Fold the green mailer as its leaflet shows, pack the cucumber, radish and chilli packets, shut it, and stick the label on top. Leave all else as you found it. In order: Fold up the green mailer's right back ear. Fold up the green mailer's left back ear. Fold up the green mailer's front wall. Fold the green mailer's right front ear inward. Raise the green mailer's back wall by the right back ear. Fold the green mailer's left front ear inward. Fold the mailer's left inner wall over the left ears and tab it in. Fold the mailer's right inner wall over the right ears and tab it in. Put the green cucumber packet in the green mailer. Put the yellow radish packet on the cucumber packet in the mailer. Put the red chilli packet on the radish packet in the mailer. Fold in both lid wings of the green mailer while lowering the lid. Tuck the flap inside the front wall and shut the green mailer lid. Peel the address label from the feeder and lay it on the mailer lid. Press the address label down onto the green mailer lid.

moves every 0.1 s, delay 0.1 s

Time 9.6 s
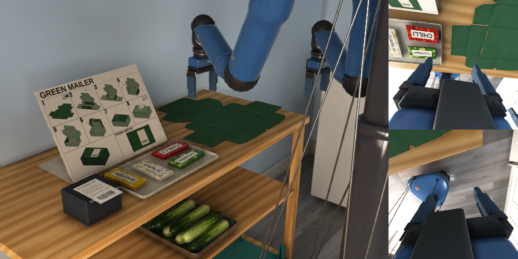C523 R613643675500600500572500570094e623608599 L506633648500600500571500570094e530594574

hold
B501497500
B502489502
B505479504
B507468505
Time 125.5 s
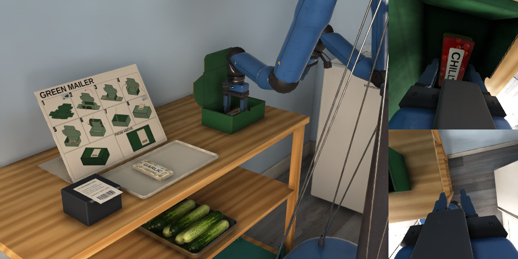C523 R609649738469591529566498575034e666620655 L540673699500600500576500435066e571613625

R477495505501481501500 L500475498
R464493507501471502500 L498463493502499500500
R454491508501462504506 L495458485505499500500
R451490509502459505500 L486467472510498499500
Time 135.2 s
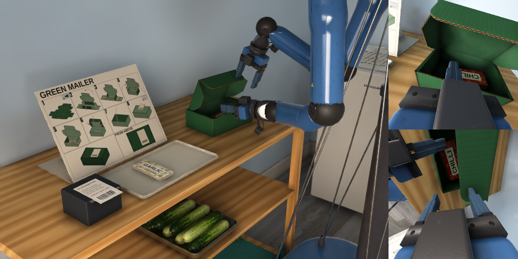C523 R548639694477595523432468566070e633618673 L525658679423516562562496578000e591619571

R494519507491500490500
R493515507493500492500
R493512507494500494500
R493509507494500494500
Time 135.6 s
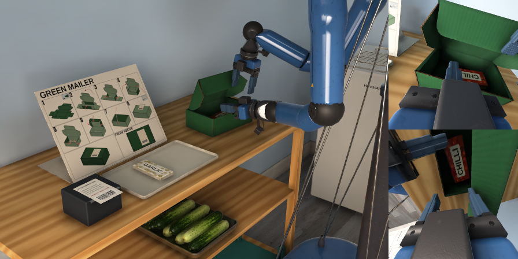C523 R546647697490599511429485568069e625616677 L525658679423516562562496578000e591619571

R494507506494500494500
R497504503496500496500
R499501501
hold
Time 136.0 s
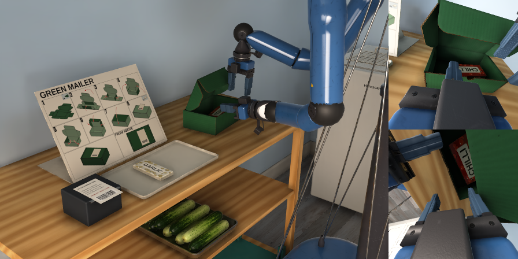C523 R543650699498600502428497569069e619613680 L525658679423516562562496578000e591619571

hold
hold
R502500500500501500461 L500500499499500500528
R509497500 L502497493497502499500
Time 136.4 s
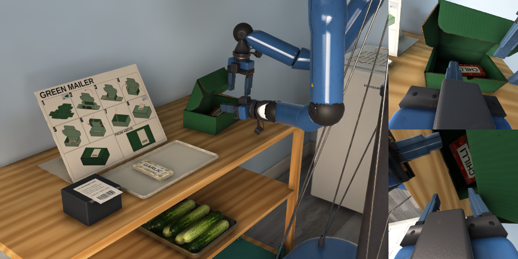C523 R543650699498600502428497569069e619613680 L525658679423516562562496578000e591619571

R516493502499501501500 L503494486495504498500
R518492507498503506500 L500491483493504498500
R517492512497506511500 L496490483492504497500
R515492515497507514500 L494489484492505497500
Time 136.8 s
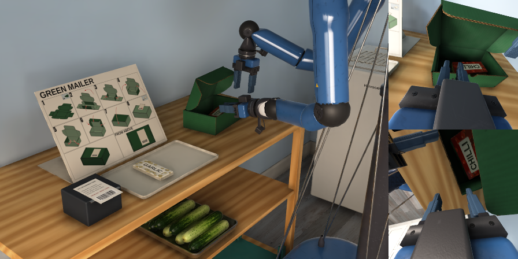C523 R549647700494600501430495571052e625615680 L525656674426522564566501575026e595618565

R513493516497507514500 L493489485492505498500
R510495515497507514500 L492490487493504498500
R509495515497507514500 L491491489494504498500
R509495515497507513500 L491491489495504499500
